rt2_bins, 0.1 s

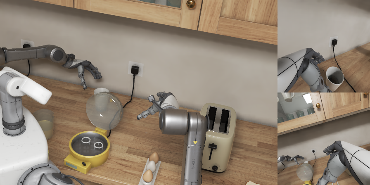R 511 -62 1328, -19 78 -60, 93 34 16, 104, tips 9 -10 133, 25 112 135, 7 113 135, -11 113 131. L 577 544 1057, 31 -52 -79, -86 -51 0, 99, tips 9 6 133, 25 -108 135, 6 -109 136, -11 -109 131. Camera -181 -1034 2172, 46 70 -55, 86 -50 8

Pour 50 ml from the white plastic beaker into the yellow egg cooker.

0 128 128 128 128 128 128 0 128 128 128 128 128 128 128 128 128 128 128 128 128 128 127 128 128 128 13 128 128 128 128 128 128 128 128 128 128 128 128
